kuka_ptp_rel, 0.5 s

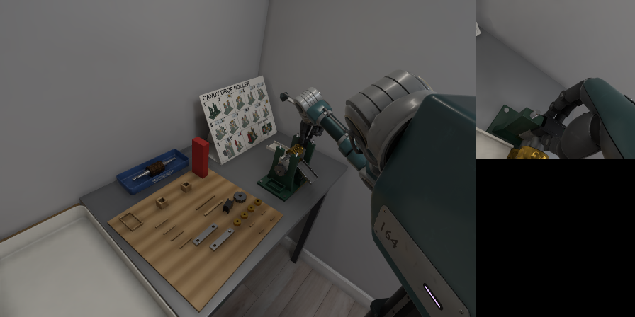R joints -40 19 81 99 9 -94 71, -90 -663 173, 1 0 -100, -78 -63 0, 18, tips 15 29 124, 24 61 126, 7 62 126, -10 43 56, -22 41 51. Torso joints 845. Base. Camera 351 146 703, -18 -78 -60, -98 14 11

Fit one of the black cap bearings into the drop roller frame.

PTP_REL {A1 0.20, A2 -0.12, A3 -0.26, A4 -0.36, A5 -0.23, A6 0.47, A7 0.10}
GRIP(2.8)
